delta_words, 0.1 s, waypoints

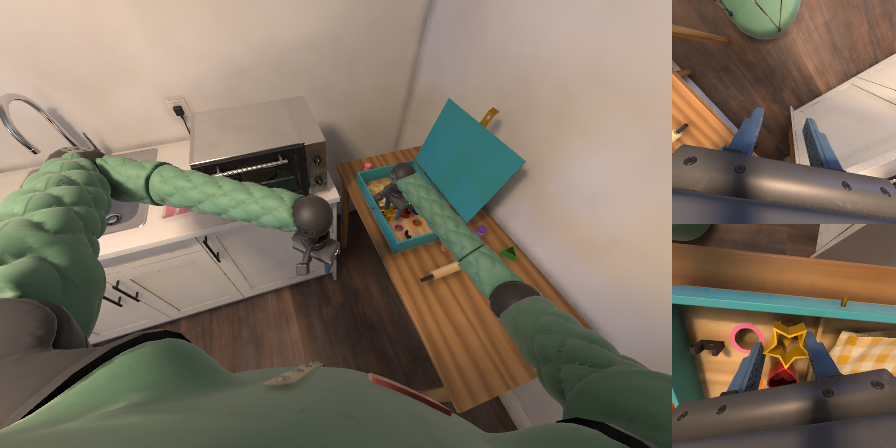R 233 798 655, 0 100 0, -60 0 80, 49. L -49 609 318, 0 100 0, -89 0 47, 50. Base. Camera 872, 0 80 60, 100 0 0

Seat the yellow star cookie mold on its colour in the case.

R down 4 close 10 L right 0 tipaway 0 B500500500
